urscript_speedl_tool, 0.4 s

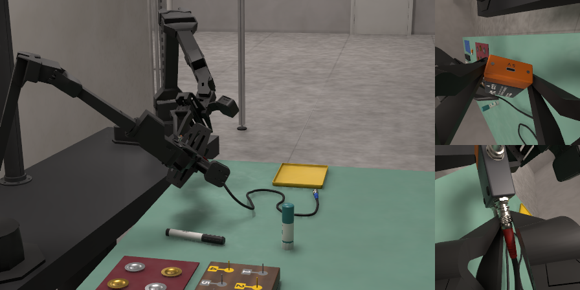R -47 506 1656, 29 32 90, 48 -86 15, 10. L -96 492 1726, -30 56 -77, 33 82 47, 50. Camera 628, 0 28 96, 100 2 0

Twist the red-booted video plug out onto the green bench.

speedl(in_tool([-0.002, 0.005, -0.001, -0.62, -0.01, -0.29]), a=5) # right
rq_move(235) # right
speedl(in_tool([0.005, 0.002, 0.010, 0.58, -0.02, -0.40]), a=5) # left
rq_move(82) # left
